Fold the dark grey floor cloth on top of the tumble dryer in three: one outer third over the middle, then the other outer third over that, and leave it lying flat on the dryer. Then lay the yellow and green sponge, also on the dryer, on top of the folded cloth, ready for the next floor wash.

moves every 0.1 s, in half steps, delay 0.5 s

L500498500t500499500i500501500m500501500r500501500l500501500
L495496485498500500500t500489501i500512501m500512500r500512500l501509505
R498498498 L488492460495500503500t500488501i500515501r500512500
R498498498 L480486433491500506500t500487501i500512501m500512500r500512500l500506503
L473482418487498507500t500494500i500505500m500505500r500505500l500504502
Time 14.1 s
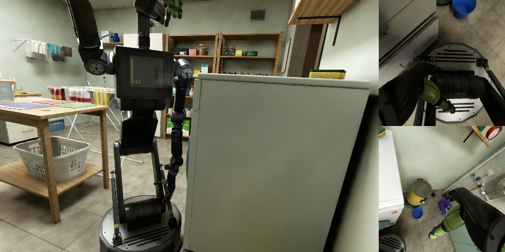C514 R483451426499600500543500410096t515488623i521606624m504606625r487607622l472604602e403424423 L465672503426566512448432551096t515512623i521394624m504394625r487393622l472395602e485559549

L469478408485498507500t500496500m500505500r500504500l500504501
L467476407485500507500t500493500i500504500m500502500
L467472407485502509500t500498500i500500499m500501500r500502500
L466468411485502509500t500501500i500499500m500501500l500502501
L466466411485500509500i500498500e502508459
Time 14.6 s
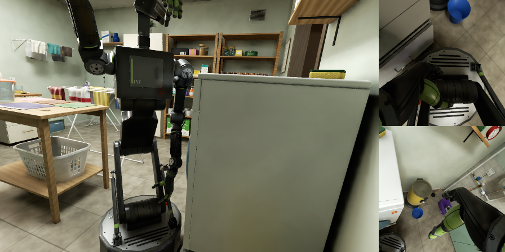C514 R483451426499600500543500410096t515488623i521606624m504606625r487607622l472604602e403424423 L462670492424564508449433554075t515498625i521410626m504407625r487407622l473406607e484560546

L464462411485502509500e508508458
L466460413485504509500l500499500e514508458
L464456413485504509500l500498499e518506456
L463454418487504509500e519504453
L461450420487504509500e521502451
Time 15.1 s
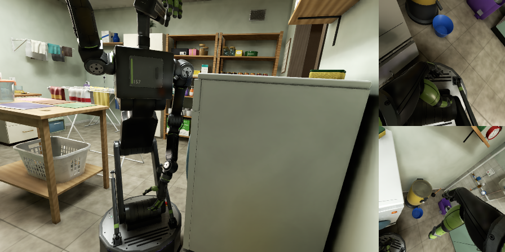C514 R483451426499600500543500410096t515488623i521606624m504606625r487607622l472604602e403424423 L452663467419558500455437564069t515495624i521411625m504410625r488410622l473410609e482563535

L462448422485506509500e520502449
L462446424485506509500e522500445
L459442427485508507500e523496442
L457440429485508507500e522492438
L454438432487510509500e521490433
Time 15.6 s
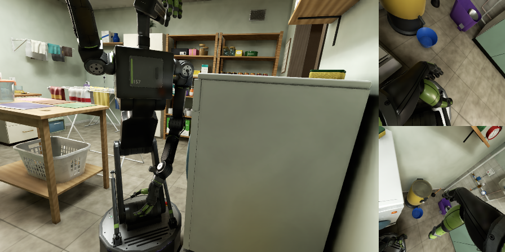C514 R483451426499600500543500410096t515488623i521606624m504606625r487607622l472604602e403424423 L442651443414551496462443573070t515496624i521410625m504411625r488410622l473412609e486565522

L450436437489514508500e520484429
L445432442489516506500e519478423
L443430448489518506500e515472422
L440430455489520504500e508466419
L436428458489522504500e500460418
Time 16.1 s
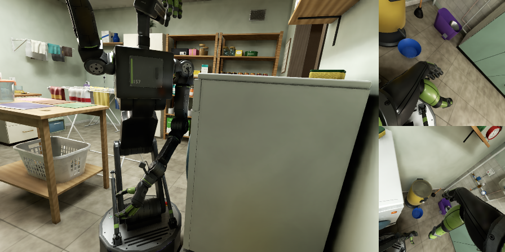C514 R483451425499600500543500410096t515488623i521606624m504606625r487607622l472604602e403424423 L431636422410544496472451582070t515496624i521410625m504411625r488410622l473412610e492564507

L441424459490524500500e496452417
L495500507500500502500
hold
hold
L500498502500500500500
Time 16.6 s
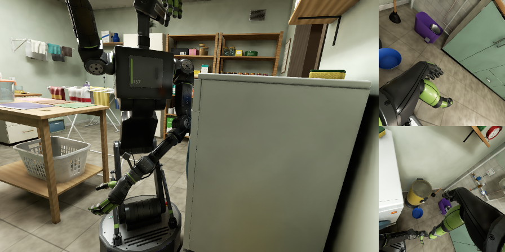C514 R483451426499600500543500410096t515488623i521606624m504606625r487607622l472604602e403424423 L414618409408539507489458590070t515496624i521410625m504411625r488410622l474412610e495558485

hold
R499496504 L500494502
R500484502e500486500 L500484502e502484498
R500470502e500470500 L500470502e499468496
R502462502e500462498 L502460500e499460496
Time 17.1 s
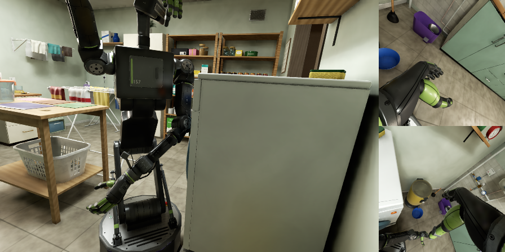C514 R483451425499600500543500409096t515488623i521606624m504606625r487607622l472604602e403424423 L415618409408538506488458590070t515496624i521410625m504411625r488410622l474412610e495558485

R502470502e502470498 L502468502e500468500
R503484504e500484500 L500484502e498484500
hold
hold
hold
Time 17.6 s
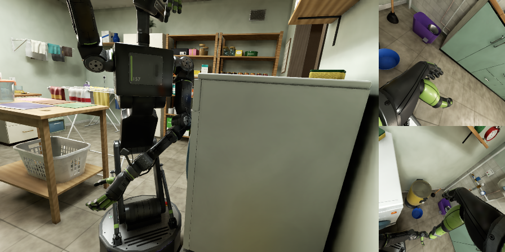C514 R483446425500600500543500410096t515488623i521606624m504606625r487607622l472604602e403421423 L414614409408538506488458590070t515496624i521410625m504411625r488410622l474412610e495554485

L500496502
L500498502
R500498502 L499508515504504497500
L494522530507506496500e507496493
L493538546509508494500e510492488
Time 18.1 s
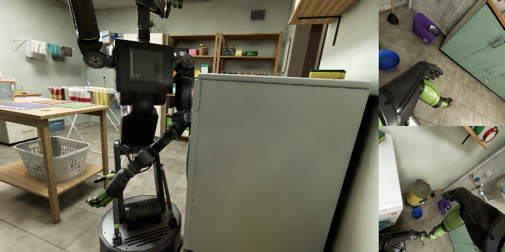C514 R483444425499600500543500410096t515488623i521606624m504606625r487607622l472604602e403417423 L414611409408538506488458590070t515496624i521410625m504411625r488410622l474412610e495550485

L493550556513510491500e503496493
L496554562514512489500
L499554564514512489500
L501552565512512489500
L503552567512512489500
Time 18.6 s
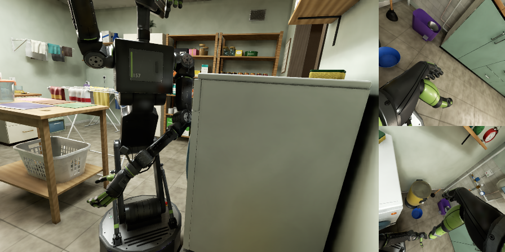C514 R483444425499600500543500410096t515488623i521606624m504606625r487607622l472604602e403417423 L414613412409540510490455589070t515496624i521410625m504411625r488410622l474412610e496550484

L508550568514512487500
L509546564514514487500
L508534547512516487500
L502512522510518488500
L502486481502516489500e496480458
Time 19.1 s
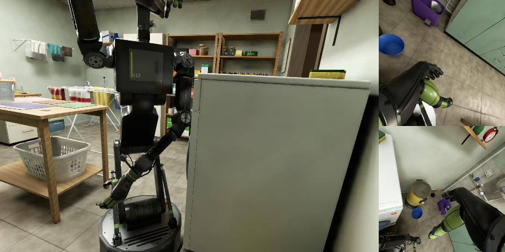C514 R483444425499600500543500410096t515488623i521606624m504606625r487607622l472604602e403417423 L413630431415546526495444583070t515496624i521410625m504411625r488410622l474412610e494551485

L503466446494512493500e501470445
L506456427491510494500e500470447
L506452427491510494500e497472454
L504448430489510494500e496474460
L505446432489508494500
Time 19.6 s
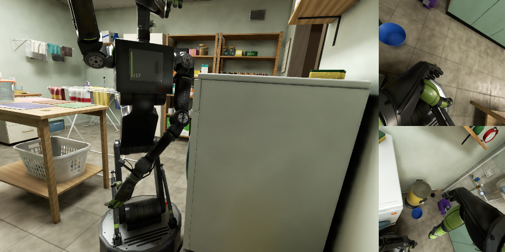C514 R483444425499600500543500410096t515488623i521606624m504606625r487607622l472604602e403417423 L415639443426552542499436577070t515496624i521410625m504411625r488410622l474412610e491551486

L503442434489508496500
L500438441491510496500
L496442452491510496500
L496452462491508498500
L498470480496504499500
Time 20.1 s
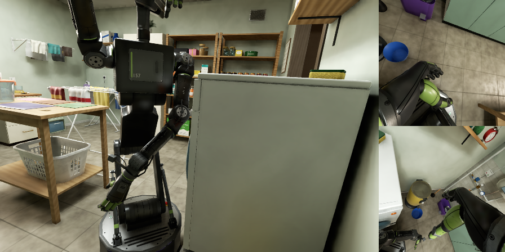C514 R483444425499600500543500410096t515488623i521606624m504606625r487607622l472604602e403417423 L417627424433560544503443582070t515496624i521410625m504411625r488410622l474412610e491543473

hold
hold
hold
L500498502
R498498502
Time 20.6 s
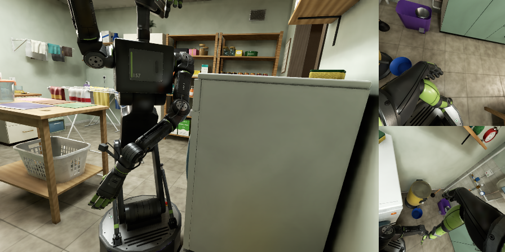C514 R483444425499600500543500410096t515488623i521606624m504606625r487607622l472604602e403417423 L417613409439566544508450586070t515496624i521410625m504411625r488410622l474412610e491536464

R481494496498502500500 L499498504497506496500
R459490488496506499500 L499496506496512491500
R433486479493508497500e431492504 L504478487492514489500
R415482472493510497500e414492507 L506456460490510492500
R408480470493510497500e415504503 L496436452489506498500
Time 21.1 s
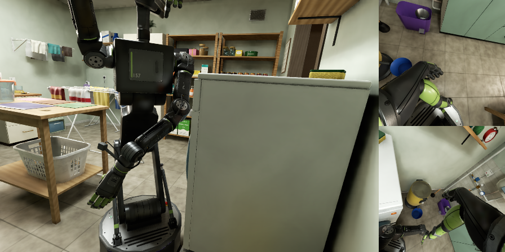C514 R483444425499600500543500410096t515488623i521606624m504606625r487607622l472604602e403417423 L417613409439566544508450586070t515496624i521410625m504411625r488410622l474412610e491535463

R408480468494510499500e420514498 L481424455491502504500
R410482467492512500500e424518497 L472420463493502507500
R412480469492512500500e425522501 L467416470494506509500
R410480469492510500500e427526502 L470416471489506508500
R411480471491510498500e429530504 L474414471487506507500
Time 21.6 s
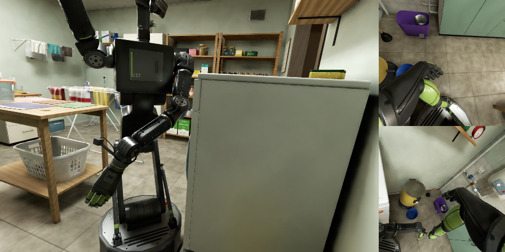C514 R467440419501600495536495407096t515488623i521606624m504606625r487607622l472604602e389416423 L418607404448573545513455588070t515496624i521410625m504411625r488410622l474412610e490531460

R411480471491512498500e432530506 L477412468487504507500
R410480469492512500500e436532507 L477414468489504506500
R412480469494510499500e440536508 L478414470489504508500e493456477
R412482469494510499500 L478414472489502508500e497452476
R410480469491512498500 L482412473487500509500e502456479
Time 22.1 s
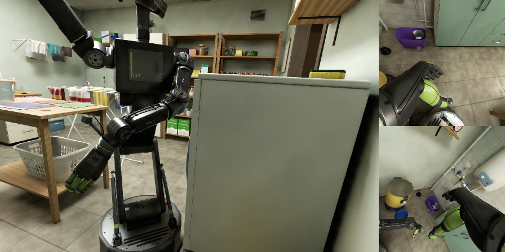C514 R442435409502599488527488404096t515488623i521606624m504606625r487607622l472604602e368421424 L410585394445573541519463591070t515496624i521410625m504411625r488410622l474412610e490523453

R412480471491512498500 L484412473488500511500e497462484
R423482475494510499500 L490412471489500508500e495460485
R441486479494508499500 L494410471489500506500e496450482
R465490491 L498410470487498507500e501450484
R490494500 L502410471487496507500e501452485
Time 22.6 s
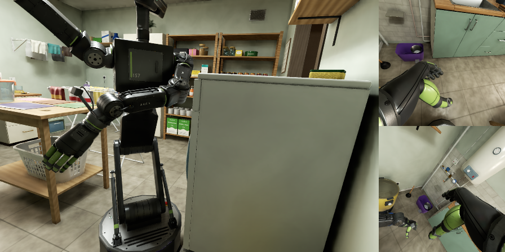C514 R416431399503598481516481403096t515488623i521606624m504606625r487607622l472604602e350430426 L403562384441573535524475594070t515496624i521410625m504411625r488410622l474412610e490512447

L505410473489496504500e500444488
L507410474488496502500e498442488
L507410476485498499500
L512408479484498493500e499440496
Re496500501 L523410481485496487500e501422496
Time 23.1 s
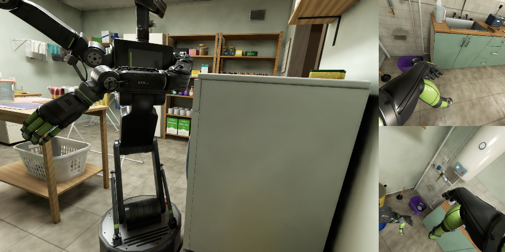C514 R400427393503597476509476403096t515488623i521606624m504606625r487607622l472604602e341438428 L401538375436572526524487596070t515496624i521410625m504411625r488410622l474412610e490500442

L537416482486494480500e504418499
L555420479486492472500
L569420478483490469500
L583418477481488465500
L593418477480486463500
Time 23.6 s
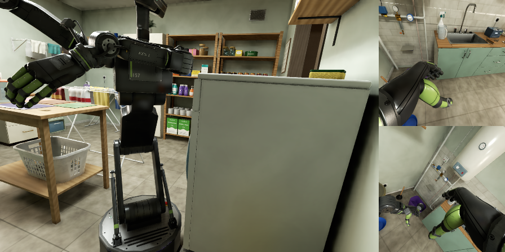C514 R400427393503597476509476403096t515488623i521606624m504606625r487607622l472604602e341438428 L403514367437577514521499598070t515496624i521410625m504411625r488410622l474412610e492484440

L598416478484486462500
L598420482489484465500
L601422486490482471500
L606424489491482475500
L610430498491482477500
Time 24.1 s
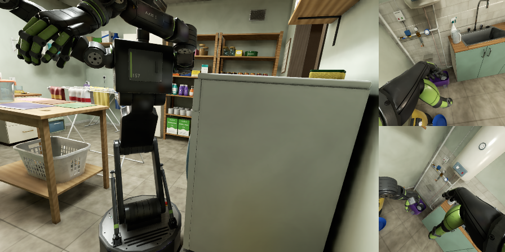C514 R400427393503597476509476403096t515488623i521606624m504606625r487607622l472604602e341438428 L422492359461592496513510599070t515496624i521410625m504411625r488410622l474412610e495462441

L614438508488480480500
L620450521482480483500e577458536
L621462535477480486500e598460550
L623472545473482489500e604470559
L622480549472484493500e603482565
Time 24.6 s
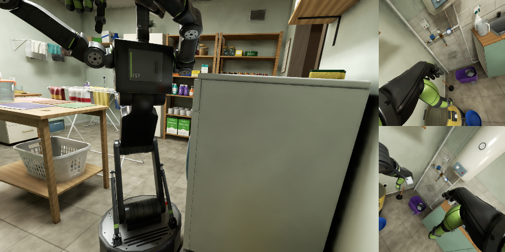C514 R400427393503597476509476403096t515488623i521606624m504606625r487607622l472604602e341438428 L448473353488598483502517599070t515496624i521410625m504411625r488410622l474412610e499447446

L620484551475484497500e597494568
L619488554477484496500e591504569
L619492556482480500500e581510569
L618496558488476502500e567512568
L615498565497474505500e556510566
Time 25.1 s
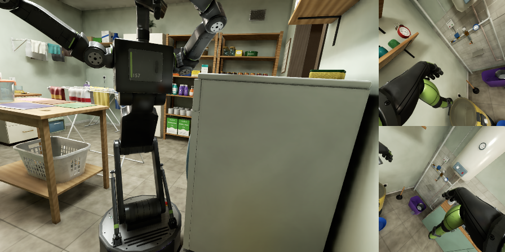C514 R400427393503597476509476403096t515488623i521606624m504606625r487607622l472604602e341438428 L486460359509592463487538591070t515496624i521410625m504411625r488410622l474412610e523437459

L612500571504470507500e546506564
L609500576511466512500e535502560
L606500579517464513500e528502556
L602500581521464514500e520500549
L599502584524462516500e517500545
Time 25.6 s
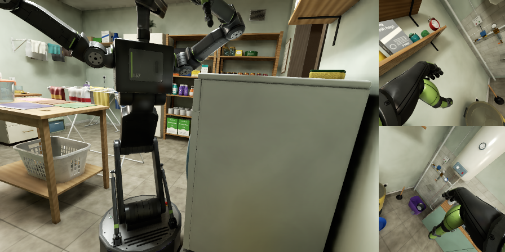C514 R400427393503597476509476403096t515488623i521606624m504606625r487607622l472604602e341438428 L519458374517585450470553579070t515496624i521410625m504411625r488410622l474412610e547438478

L597502587524462518500e515500542
L595502589524460518500e512502538
L596504593522460518500e511506536
L594504593520462516500e510504539
L591504596515462515500e511506543
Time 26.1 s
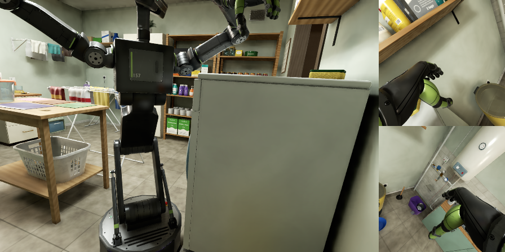C514 R400427393503597476509476403096t515488623i521606624m504606625r487607622l472604602e340438428 L548459395521592468440538570070t515496624i521410625m504411625r488410622l474412610e557439496

L586506601511464512500e514514550
L581508606506468509500e517524556
L575510609504470507500e517532564
L572516612503472505500e515538566
L569520611501474504500e513544565
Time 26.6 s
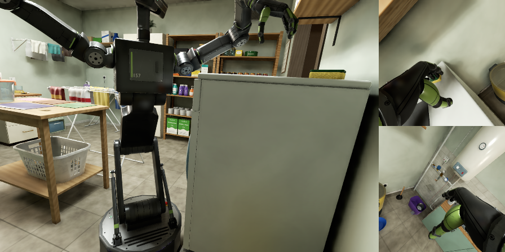C514 R400427393503597476509476403096t515488623i521606624m504606625r487607622l472604602e341438428 L574461421511599493413513548070t515496624i521410625m504411625r488410622l474412610e561440508

L567538601501476504500e512552561
L563556589501478504500e509558557
L545562562501484504500e507554544
L525556534500490502500e505544525
L509532515
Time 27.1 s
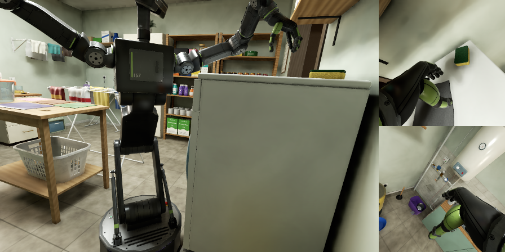C514 R400427393503597476509476403096t515488623i521606624m504606625r487607622l472604602e340438428 L596465451504600499402504520070t515496624i521410625m504411625r488410622l474412610e565448524

L499508504
hold
hold
hold
hold
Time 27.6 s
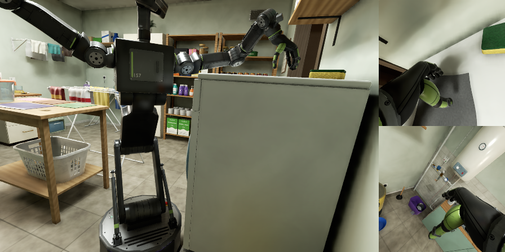C514 R401427393502597476509476403096t515488623i521606624m504606625r487607622l472604602e341438428 L608478468500600499400500506070t515496624i521410625m504411625r488410622l474412610e567462538

R496498503
R495496503 L496494501
hold
L496496503
hold
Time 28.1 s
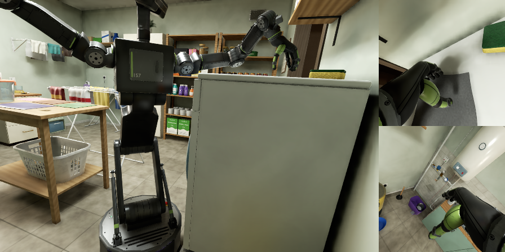C514 R400427393502597476509476403096t515488623i521606624m504606625r487607622l472604602e341438428 L608480468501600500400501505070t515496624i521410625m504411625r488410622l474412610e568463538

hold
L496504503
L493520504
L491532504500498500500
L491536506
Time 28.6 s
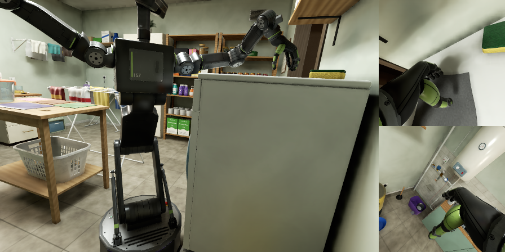C514 R400427393502597476509476403096t515488623i521606624m504606625r487607622l472604602e340438428 L608479469501600500400501505070t515496624i521410625m504411625r488410622l474412610e568463538

L491530506
L495518503
L496508503
L498504502
L498504500
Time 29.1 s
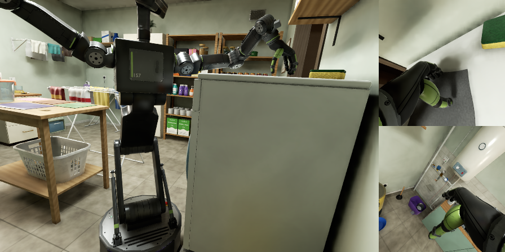C514 R400427393502597476509476403096t515488623i521606624m504606625r487607622l472604602e340438428 L607485469501600500400501504070t515496624i521410625m504411625r488410622l474412610e568465540

hold
hold
L498504502
Lt499500500
Li500501500
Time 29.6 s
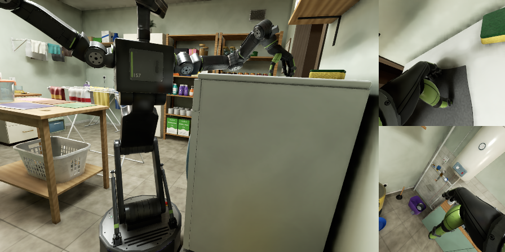C514 R400427393502597476509476403096t515488623i521606624m504606625r487607622l472604602e340438428 L606489470501600499400501505070t515496624i521410625m504411625r488410622l474412610e568468542

hold
hold
L495504495500498502500
L486504482502494502500
L475504466502488500500
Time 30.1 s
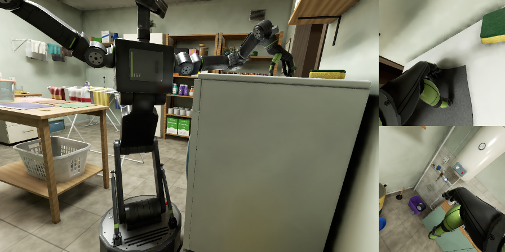C514 R400427393502597476509476403096t515488623i521606624m504606625r487607622l472604602e340438428 L606489470501600499400501504070t515496624i521410625m504411625r488410622l474412610e567468542

L465504450500484500500t501501500
L460504441500480502500t502501500
L457504439500478502500
R500500500 L457504439500480502500t503501500
L458504441500480502500
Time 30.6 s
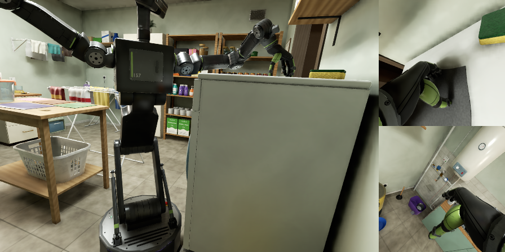C514 R400427394503597476509476403096t515488623i521606624m504606625r487607622l472604602e340438428 L605489467501600500400501501070t513495624i521411625m504410625r488410622l474412610e568467540

L458504443500480502500
L460504441500480502500
L462504444500480502500
L469504457500484500500m500501501
L478504472500490500500
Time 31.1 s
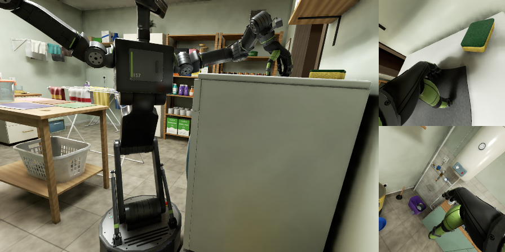C514 R400427393503597476509476403096t515488623i521606624m504606625r487607622l472604602e340438428 L594489452501600500402501483070t515496624i521411625m504410625r488410622l474412610e568457524

L487504488
hold
L500504502498500502500m500502500
hold
Lm500502500
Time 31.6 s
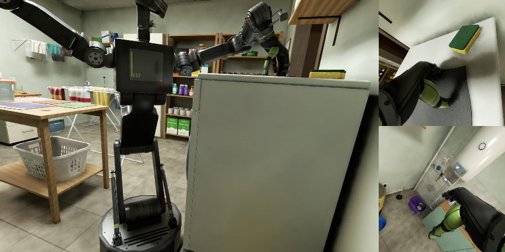C514 R400427393503597476509476403096t515488623i521606624m504606625r487607622l472604602e341438428 L585489438501600501406502466070t515496624i521411625m504410625r488410622l474412610e565451506

L498496502t500494500i500505500m500506500r500505500l499502500e496490501
L498472502m500505500l499502500e488472502
R498498502 L506454509500510500500i500505500m500505500r500505500l499501499e487462517
L524454526498530500500t499497500i500502500m500501500r500506500l499501499e498476549
L537470543498546500500t500485499i500508500m500504500r500506500l499502498
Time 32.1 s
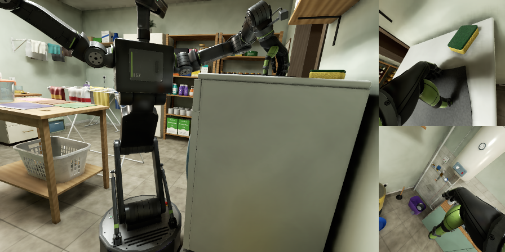C514 R400427393503597476509476403096t515488623i521606624m504606625r487607622l472604602e340438428 L584489437501600501406501465070t515496624i521411625m504410625r488410622l474412610e565451504

L545488550498552500500t500497500i500502500m500501500r500505500l499499498
L544500544498548500500t501487499i500508500m500505500r500499500l499497498
L535504534500538500500t500505500i500498500m500501500
L520502520500526498500
L506498509500512498500
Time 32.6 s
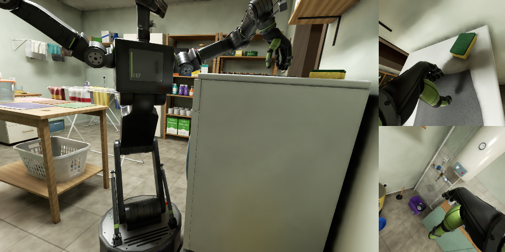C514 R400427393503597476509476403096t515488623i521606624m504606625r487607622l472604602e340438428 L588481440500600500402500480058t515490624i521417625m504416625r488418622l473419611e563445509

hold
L496496501500500500500
hold
L498508500500502500500
L499532494500508500500
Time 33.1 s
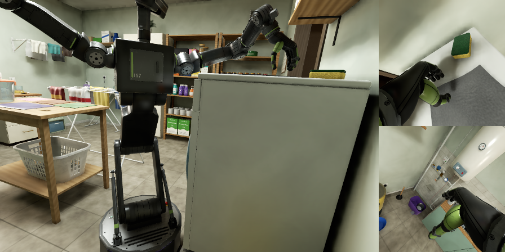C514 R400427393502597476509476403096t515488623i521606624m504606625r487607622l472604602e341438428 L597481449500600500401500515051t515485624i521420625m504419625r488418622l472417609e567454526

L500544492500512500500
L501530496
L498510500
L496504503
L496502503
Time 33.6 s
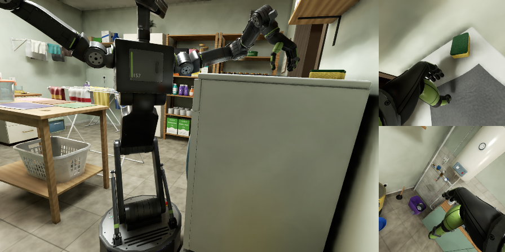C514 R400427393502597476509476403096t515488623i521606624m504606625r487607622l472604602e341438428 L597483448500600500401500517053t515487624i521419625m504419625r488418622l472416609e567454527

L498504502t500501501
hold
hold
Lt500502500
hold
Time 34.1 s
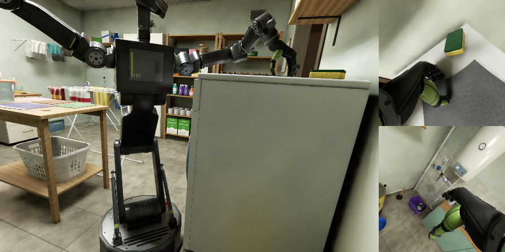C514 R400427393502597476509476403096t515488623i521606624m504606625r487607622l472604602e341438428 L597489447500600500402500522053t515487624i521419625m504419625r488418622l472416609e568458528

Lt500503500
Lt500496500i500505500m500505500r500505500l500504500
hold
Lt500495500i500505500m500505500r500505500l500504500
Li500505500m500505500r500505500l500504500
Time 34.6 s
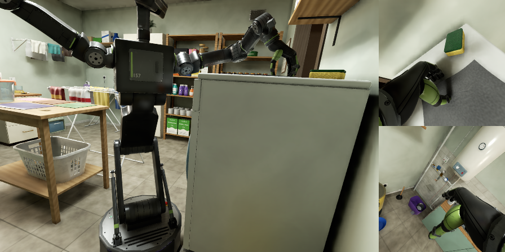C514 R400427393503597476509476403096t515488623i521606624m504606625r487607622l472604602e341438428 L597489447500600500402500522052t515487624i521419625m504419625r488418622l472416609e568458528

Lt500496500i500505500m500505500r500505500l500504500
Lt500499500i500505500m500505500r500505500l500504500
Lt500501500i500505500m500505500r500505500l500504500
Li500505500m500505500r500505500l500505500
Li500505500m500505500r500505500l500505500
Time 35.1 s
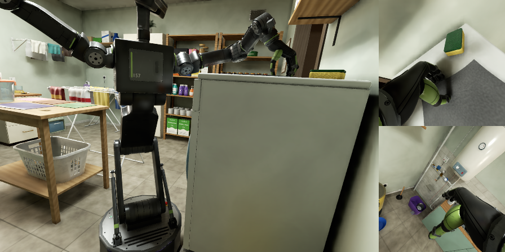C514 R400427393503597476509476403096t515488623i521606624m504606625r487607622l472604602e341438428 L597489447500600500402500522045t515485624i521424625m504424625r488424622l472421609e568458528

Li500505500m500505500r500505500l501505500
Li500505500m500505500r500505500l501506500
Li500505500m500506500r500505500l500505500
Li500505500m500506500r500505500l500505500
Li500505500m500506500r500505500l500505500
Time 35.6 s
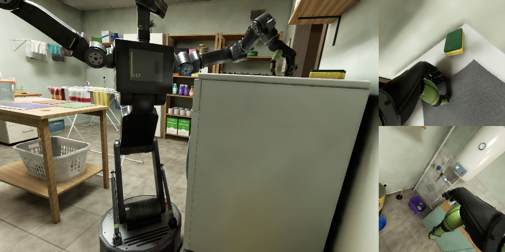C514 R400427393503597476509476403096t515488623i521606624m504606625r487607622l472604602e341438428 L597489447500600500402500522037t515485624i521433625m504432626r488432622l472428609e568458528

L498504502i500506500m500507499r500505500l500506500
Lt500499500i500506500m500507499r500505500l500506500
Li500506500m500507499r500505500l500506500
Li500506499m500507499r500505500l500506500
Li500507499m500507499r500506500l500506500
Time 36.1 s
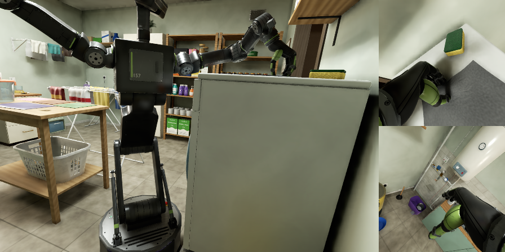C514 R400427393503597476509476403096t515488623i521606624m504606625r487607622l472604602e341438428 L597489447500600500402500522031t515485624i521440626m504439626r488439622l472435609e568458528

Lm500507499r500506500l500506500
Lt500490500i500501500m500503499
Lt500487500i500501500m500503498
Lt501487499i500502499m501503498
Lt501488499i500503499m501505498
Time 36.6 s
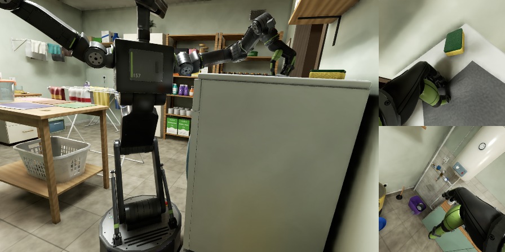C514 R400427393503597476509476403096t515488623i521606624m504606625r487607622l472604602e341438428 L597489447500600500402500522024t515487624i521449625m504446627r488448622l472446610e568458528

Li500504499m501506498
hold
Lt500492499m500506498
hold
L500504502
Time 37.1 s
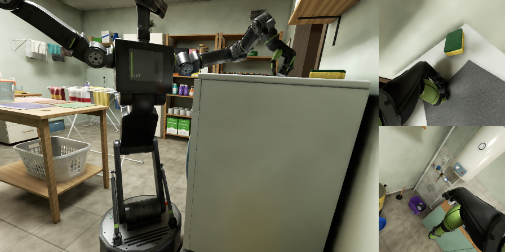C514 R400427393503597476509476403096t515488623i521606624m504606625r487607622l472604602e341438428 L597489447500600500402500522016t515481624i521452625m504448626r488453622l472451610e568458528

hold
hold
Lt499493499
hold
L501504504
